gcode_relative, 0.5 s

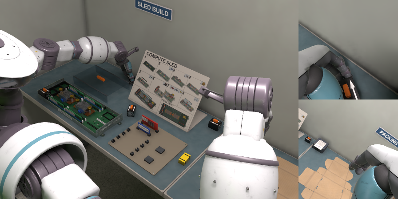R 430 -545 531, 0 0 -100, 100 0 0, 119, tips 21 -14 152, 30 130 154, 6 130 155. L 977 421 39, 15 -34 -93, -46 -86 24, 53, tips 21 -20 153, 34 -93 155, 9 -94 155. Base. Camera -206 -756 1133, 60 52 -60, 67 -75 2

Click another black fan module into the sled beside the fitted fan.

T2 G91 G1 X-0.3 Y0.8 Z15.3 A0.1 B-0.2 C0.1 S37.8
